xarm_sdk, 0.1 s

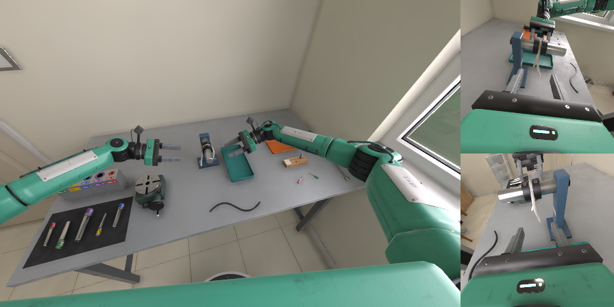R 655 -37 129, -17 91 -38, 98 18 0, 58. L 614 183 166, 18 -93 -33, -98 -19 0, 58. Camera 137 -6 630, 70 -5 -71, -7 -100 0
right.set_servo_cartesian([654.7, -37.1, 128.6, -179.4, -67.9, 99.8])
right.set_gripper_position(448)
left.set_servo_cartesian([613.6, 183.2, 166.2, 179.8, -70.6, -78.6])
left.set_gripper_position(445)

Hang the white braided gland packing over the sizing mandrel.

right.set_servo_cartesian([657.7, -52.7, 150.7, -179.2, -67.9, 99.9])
left.set_servo_cartesian([613.7, 183.6, 165.9, 179.7, -70.6, -78.6])
